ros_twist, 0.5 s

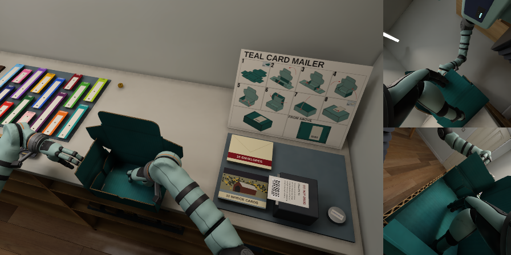R 481 -34 852, 9 1 -100, 6 100 2, 81, tips 13 -10 103, 18 90 104, 4 90 105. L 450 170 942, -2 -67 -75, 2 75 -67, 66, tips 13 0 105, 18 -78 105, 4 -78 105. Base. Camera 181 -302 1617, 59 19 -79, 27 -96 -2

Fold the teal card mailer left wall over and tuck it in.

right_twist: {linear: {x: 0.000, y: -0.001, z: 0.000}, angular: {x: 0.00, y: 0.00, z: 0.00}}
right_gripper: {position: 0.072}
right_thumb: {thumb_x: 0.000, thumb_y: 0.000, thumb_z: 0.000}
right_index: {index_x: 0.000, index_y: 0.000, index_z: 0.000}
right_middle: {middle_x: 0.000, middle_y: 0.000, middle_z: 0.000}
left_twist: {linear: {x: 0.038, y: -0.129, z: -0.042}, angular: {x: 0.16, y: 0.00, z: 0.07}}
left_gripper: {position: 0.067}
left_thumb: {thumb_x: 0.000, thumb_y: 0.000, thumb_z: 0.000}
left_index: {index_x: 0.000, index_y: 0.000, index_z: 0.000}
left_middle: {middle_x: 0.000, middle_y: 0.000, middle_z: 0.000}
cmd_vel: {linear: {x: 0.000, y: 0.000}, angular: {z: 0.000}}
